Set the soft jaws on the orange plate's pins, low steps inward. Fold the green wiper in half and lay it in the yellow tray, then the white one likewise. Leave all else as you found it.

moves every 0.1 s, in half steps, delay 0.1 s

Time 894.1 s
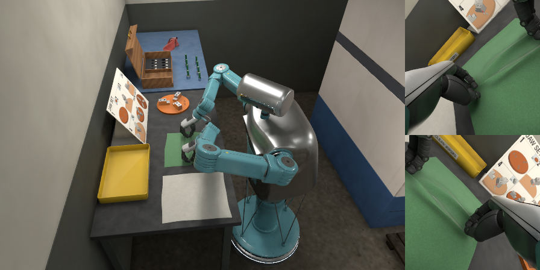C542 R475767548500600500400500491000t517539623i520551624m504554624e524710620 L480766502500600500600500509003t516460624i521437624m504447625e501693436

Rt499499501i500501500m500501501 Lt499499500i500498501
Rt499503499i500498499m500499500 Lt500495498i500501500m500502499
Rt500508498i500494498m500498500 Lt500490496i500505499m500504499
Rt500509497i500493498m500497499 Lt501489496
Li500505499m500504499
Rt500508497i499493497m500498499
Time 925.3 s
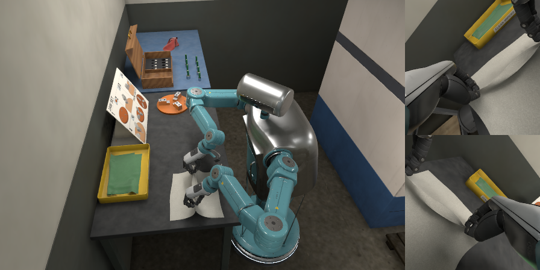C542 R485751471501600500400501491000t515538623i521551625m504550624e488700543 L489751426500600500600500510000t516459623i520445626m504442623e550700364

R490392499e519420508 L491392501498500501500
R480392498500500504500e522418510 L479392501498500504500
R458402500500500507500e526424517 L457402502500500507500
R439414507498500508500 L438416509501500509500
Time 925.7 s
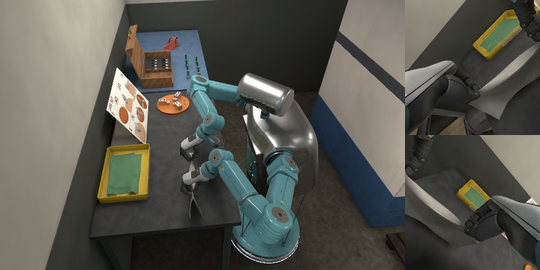C542 R481728470498600500401498490000t515538623i521551625m504550624e491684545 L486728426497600500599503510000t516459623i520445626m504442623e550691366

R421440528497500511500 L422442530499500510500
R411468551498500513500 L413468550498500513500
R408490564498500513500 L411488562498500513500
R410500568498498513500 L412498567498498513500
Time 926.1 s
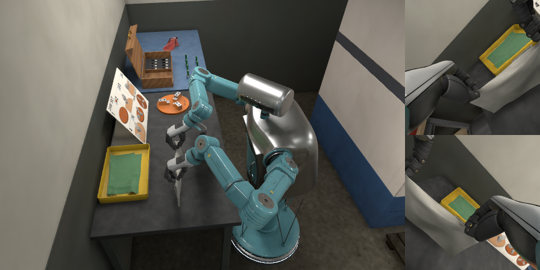C542 R464717478490600499401490490000t515538623i521551625m504550624e493678552 L469717433490600499599510510000t516459623i520445626m504442623e540684373

R413502569498498513500 L413502569498498513500e427482569
R413502569500500512500 L412504571499500514500e436486569
R413502569498500513500 L414504570499500514500
R412504567498500513500 L413506569499498514500
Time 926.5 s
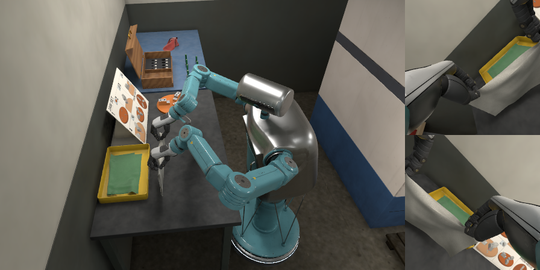C542 R445718492482598498402482489000t515538623i521551625m504550624e493682566 L450717448482598498598518510000t516458623i520445626m504442623e524680388

R411514562498500513500 L411516562499498514500
R417528552499500514500 L417532552498500515500
R430552531498498515500e498520515 L429554529499500517500e465532539
R442568509498500515500e490544506 L442570509499500517500e476540522
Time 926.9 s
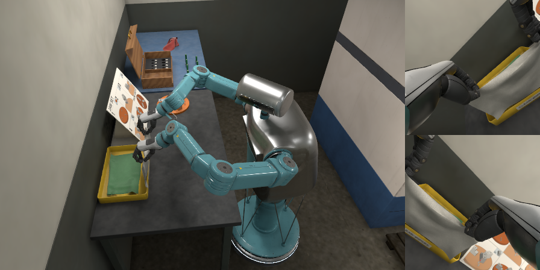C542 R426722505472596497405472489000t515538623i521551625m504550624e493688576 L431722460473596497596527511000t516458623i520445626m504442623e512683403

R450568495497500514500 L449572496499500514500e480546510
R449566493497500511500 L448566494500500512500e481546511
R446558492499500510500 L445560493499500510500e483542517
R446552492499500510500 L445556493499500510500e483542522
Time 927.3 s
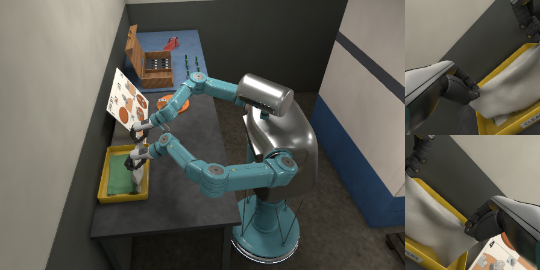C542 R414736504464593496407464490000t515538623i521551625m504550624e490697575 L420736460464593496593536511000t515458623i520445626m504442623e507691407

R444552492498500508500 L445554493501502509500e482542525
R442554493500500507500 L442554493500502507500
R442552493500500507500 L441552491498500508500
R444546492499500510500 L442548493499500510500
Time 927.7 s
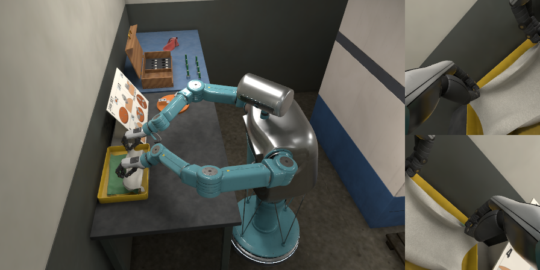C542 R402748503459591496409459490000t515538623i521551625m504550624e488705568 L407747459459591496591541510000t515458623i520445626m504442623e503700413

R445542493499500510500 L445544493499500510500
R446540492498500508500 L448540494501500509500
R454534493498500508500 L453534496501500509500
R464526494498500508500 L462528495500500507500
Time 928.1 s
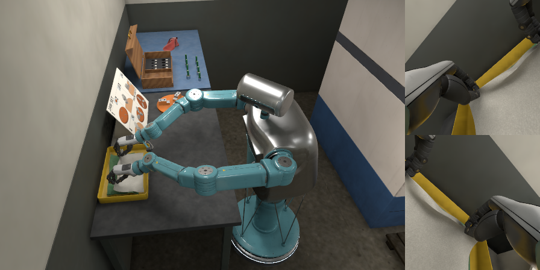C542 R390757501454589495412454490000t515538623i521551625m504550624e486713558 L395756457454589495588546510000t515458623i520445626m504442623e500710422

R477514497 L479516496
L493506500
hold
hold
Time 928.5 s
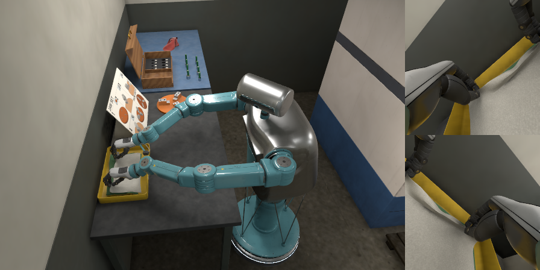C542 R386759501452587494413451490000t515538623i521551625m504550624e486717552 L391759457452587495587548510000t515458623i520445626m504442623e500715429

hold
R498496501 L498496497499500503500i500511496
R497490502499500503500t501502499i500500499m500507501 L495494496t500500499i500502499m500494502
R494488501500500504500t500485501i500518501m500519502 L495492496500500504500t500518502i501484501m500483503
R495490503500500504500t500473502i500526501m500529502 L496492498500500504500t499530502i500474500m500482502
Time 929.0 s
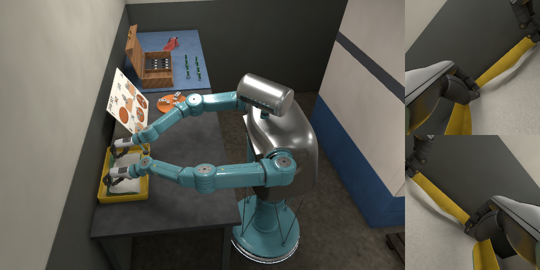C542 R386758501451587494414451490000t515538623i521552625m504552624e486716552 L391758456451587495586550510001t516459623i521445626m504441623e500715429

R497490502t500474501i500528500m500522501 L498490497499498503500t500528501i500477500m500482500
R498486501m500515500 L499486498i500484499
R500480500i500508499 L500480500
R503476501499500498500 L502476499499500498500
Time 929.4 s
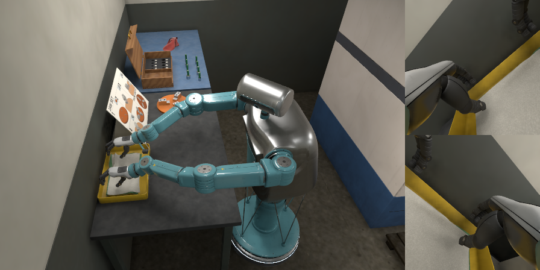C542 R385756502449586494415449490052t515513624i521580626m504580626e486715552 L390756456449586494585551510053t515487625i521420626m504419625e500714428

R505466501500500496500 L505466501500500496500i500499500m500499500e500472493
R513458502501500495500 L513458502501500495500e503462482
R533458504501500490500 L532458502501500490500e505454466
R552464506502500485500 L552466506502500485500
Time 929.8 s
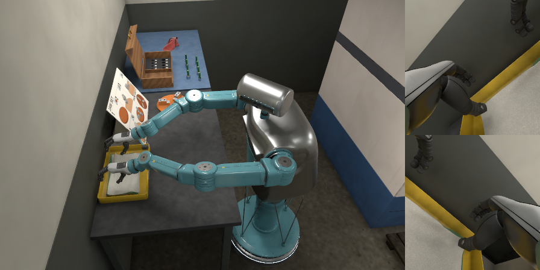C542 R386750502451587494414451490058t515510624i521583625m504583626e486711555 L391750456450587494586550510058t515490624i521416626m504417625e500709426

R568472508503500482500 L571474509503500482500
R581480510502500480500 L581480510502500480500
R586484511503500477500 L587482509503500477500e519456454
R591482511503500477500 L590480509502500476500
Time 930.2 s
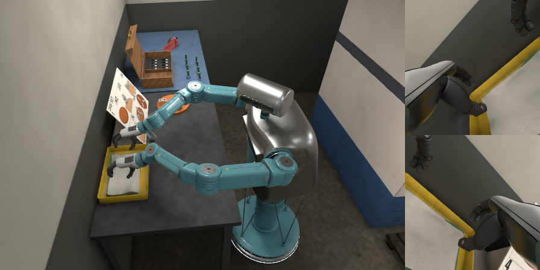C542 R400743503462592496408461490058t515510624i521583625m504583626e487703566 L406743458461592495591539511058t515490624i521416626m504417625e503700415

R594480513503500477500 L596480508502500476500
R598478516503500477500 L600480508503500477500
R600476519503500477500 L601476505504500479500e527464460
R600474524503500477500 L603472501502500480500e530460464
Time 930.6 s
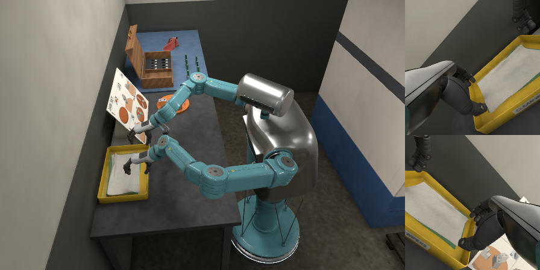C542 R421739506476597497404476489058t515510624i521583625m504583626e490697576 L426739459476597497596524511058t515490624i521416626m504417625e507692406

R600472526502500480500 L604472498502500480500e531464463
R601472528503500482500e514486524 L605472496502500480500e532470464
R600470526503500482500e525472538 L602472495502500480500e532472467
R595474527501500483500e528466535 L597472495501500483500e530474473
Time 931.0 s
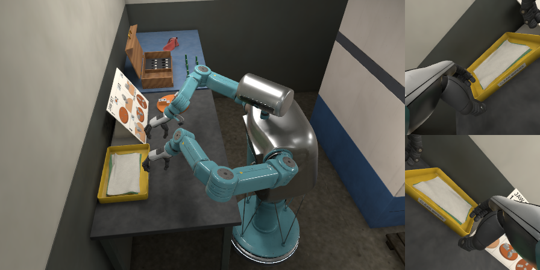C542 R443733511489599499401489489058t515510624i521583625m504583626e495692585 L449733459489599499599511511058t515490624i521416626m504417625e514685398

R577478524502502487500 L580476497501500486500
R554486516503500489500 L557484498501500490500
R526492508502500492500 L528492500
R508498502 L509498499
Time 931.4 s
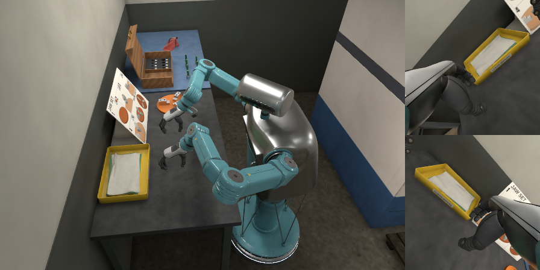C542 R460728516498600500401498489058t515510624i521583625m504583626e500687591 L466728458498600500599502511058t515490624i521416626m504417625e520680393

hold
hold
hold
L500500500499500498500
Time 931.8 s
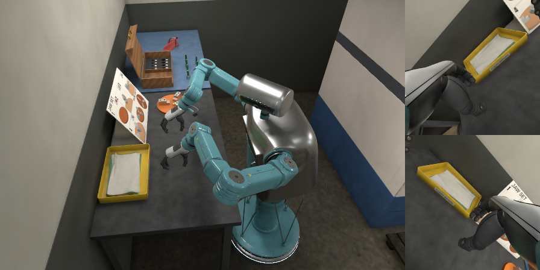C542 R461728517500600500401500489058t515510624i521583625m504583626e500687591 L467728458499600500599501511058t515490624i521416626m504417625e520680392

hold
hold
hold
hold
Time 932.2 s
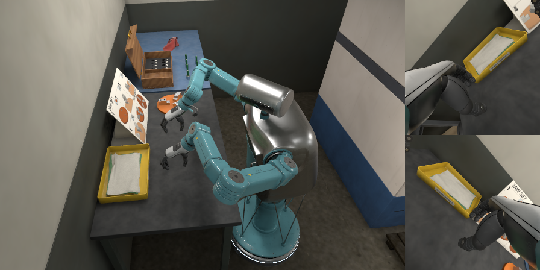C542 R461728517500600500401500489058t515510624i521583625m504583626e500687591 L467728458500600500599500511058t515490624i521416626m504417625e520680393

hold
hold
hold
hold
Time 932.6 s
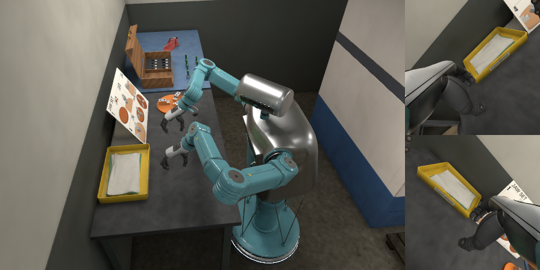C542 R461728517500600500401500489058t515510624i521583625m504583626e500687591 L467728458500600500599501511058t515490624i521416626m504417625e520680393

hold
hold
hold
hold
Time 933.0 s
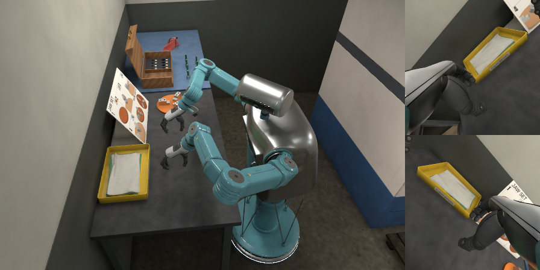C542 R461728517500600500401500489058t515510624i521583625m504583626e500687591 L467728458500600500599501511058t515490624i521416626m504417625e520680393

done
